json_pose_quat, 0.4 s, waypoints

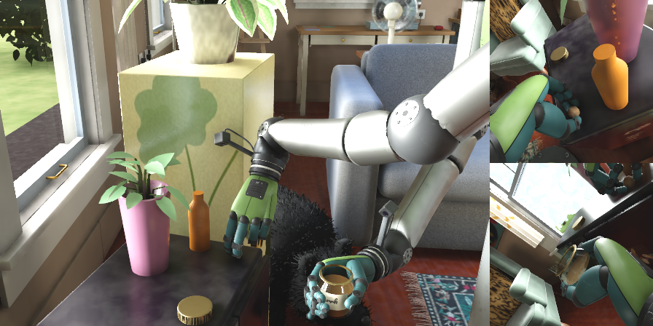R 380 144 7, 17 98 -3, 98 -17 1, 25, tips 15 27 122, 21 71 123, 4 64 124, -12 67 120, -27 86 110. L 543 -10 17, 17 -4 -98, -26 -97 -1, 15, tips 15 -32 124, 24 -61 125, 6 -62 124, -10 -41 59, -21 -41 54. Camera 523 795 492, 1 -93 -36, -100 -1 0
{"right": {"position": [0.380, 0.144, 0.007], "rotation": [0.446, -0.549, -0.463, -0.534], "gripper": 0.025, "thumb": [0.015, 0.027, 0.122], "index": [0.021, 0.071, 0.123], "middle": [0.004, 0.064, 0.124], "ring": [-0.012, 0.067, 0.120], "little": [-0.027, 0.086, 0.110]}, "left": {"position": [0.543, -0.010, 0.017], "rotation": [0.006, 0.988, -0.129, 0.088], "gripper": 0.015, "thumb": [0.015, -0.032, 0.124], "index": [0.024, -0.061, 0.125], "middle": [0.006, -0.062, 0.124], "ring": [-0.010, -0.041, 0.059], "little": [-0.021, -0.041, 0.054]}}

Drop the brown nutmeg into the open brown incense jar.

{"right": {"rotation": [0.444, -0.549, -0.468, -0.532], "gripper": 0.010, "thumb": [0.020, 0.059, 0.111], "index": [0.020, 0.053, 0.119], "middle": [0.004, 0.062, 0.123], "ring": [-0.012, 0.060, 0.118], "little": [-0.028, 0.088, 0.109]}, "left": {"position": [0.541, -0.009, 0.030], "rotation": [0.007, 0.988, -0.130, 0.085], "gripper": 0.000, "thumb": [0.015, -0.035, 0.123], "index": [0.023, -0.060, 0.125], "middle": [0.006, -0.061, 0.124], "little": [-0.021, -0.041, 0.053]}}
